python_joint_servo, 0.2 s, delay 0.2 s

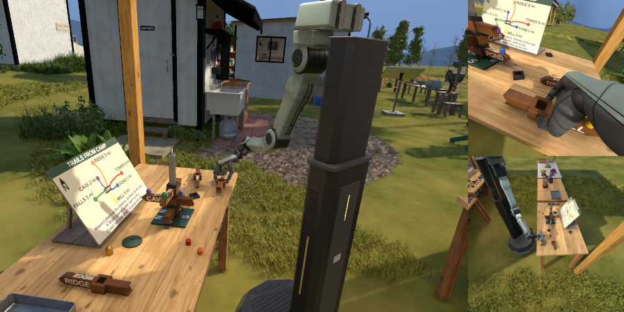R joints 15 20 55 46 -78 -64, 571 39 46, -27 31 -91, 70 72 3, 21, tips 20 31 147, 19 91 149, 8 52 83, -13 49 74. Torso joints 760. Base. Camera -691 957 740, 74 -58 -33, -61 -79 5
arm.servo_j([0.267, 0.357, 0.956, 0.803, -1.370, -1.123])
arm.gripper.move(0.021)
arm.move_thumb(0.020, 0.031, 0.147)
arm.move_index(0.019, 0.091, 0.149)
arm.move_middle(0.008, 0.052, 0.083)
arm.move_ring(-0.013, 0.049, 0.074)
torso.move(0.760)
base.move(0.000, 0.000, 0.000)

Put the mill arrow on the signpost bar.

arm.servo_j([0.265, 0.333, 1.063, 0.793, -1.429, -1.062])
arm.gripper.move(0.006)
arm.move_thumb(0.026, 0.079, 0.125)
arm.move_index(0.031, 0.030, 0.121)
arm.move_middle(0.008, 0.053, 0.077)
arm.move_ring(-0.013, 0.050, 0.069)
